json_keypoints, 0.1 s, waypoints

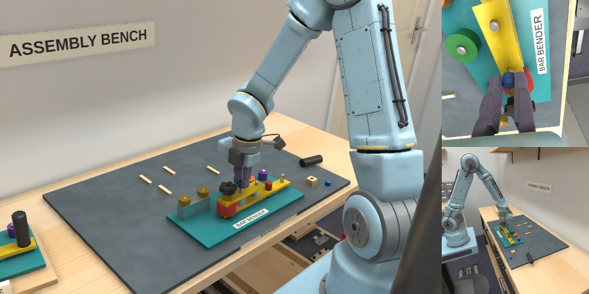R 415 -34 104, 0 1 -100, -100 1 0, 15. Base. Camera -161 614 622, 64 -63 -44, -68 -73 5
{"arm": {"points": [415.2, -35.2, 223.9, 432.1, -34.7, 103.8, 397.5, -34.3, 103.9]}, "base": [0.0, 0.0, 0.000]}

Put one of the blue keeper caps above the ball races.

{"arm": {"points": [414.6, -35.0, 213.9, 428.5, -34.8, 93.9, 401.1, -34.2, 93.8]}, "base": [0.0, 0.2, 0.000]}
